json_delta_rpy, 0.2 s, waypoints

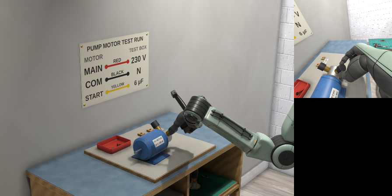R 627 16 118, 69 -14 -71, -25 -97 -6, 10, tips 13 36 149, 27 75 150, 8 54 84, -14 50 75. Base. Camera 37 1484 751, 42 -86 -30, -90 -44 0

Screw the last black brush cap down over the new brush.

{"arm": {"position": {"x": 0.3, "y": 0.4, "z": 0.5}, "rotation": {"roll": 0.1, "pitch": -0.2, "yaw": 0.0}, "grip": 0.00, "thumb": {"thumb_x": 12.0, "thumb_y": 16.0, "thumb_z": -4.9}, "index": {"index_x": -2.8, "index_y": -15.6, "index_z": -5.3}, "middle": {"middle_x": 0.0, "middle_y": 0.0, "middle_z": -0.4}, "ring": {"ring_x": 0.0, "ring_y": 0.0, "ring_z": 0.1}}, "base": {"forward": 0.1, "left": 0.0, "turn_left": 0.0}}
